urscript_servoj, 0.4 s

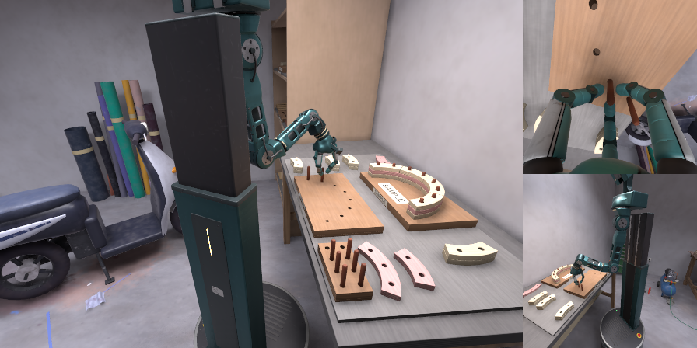R joints 24 3 114 -26 -86 -143, 383 -188 97, 0 0 -100, -40 92 1, 22, tips 0 -19 152, 17 10 152, -17 10 152. Torso joints 765. Base. Camera -622 -445 573, 79 44 -43, 47 -88 -5
servoj([0.4239, 0.0533, 1.9872, -0.4470, -1.4987, -2.4964])
rq_move(217)
set_thumb([0.000, -0.019, 0.152])
set_index([0.017, 0.010, 0.152])
set_middle([-0.017, 0.010, 0.152])
set_torso([0.765])
set_base([0.000, 0.000, 0.0000])

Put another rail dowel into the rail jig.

servoj([0.4717, 0.0794, 2.1304, -0.4510, -1.6513, -2.5621])
rq_move(216)
set_index([0.017, 0.010, 0.153])
set_middle([-0.017, 0.010, 0.153])
set_base([0.000, 0.000, 0.0002])
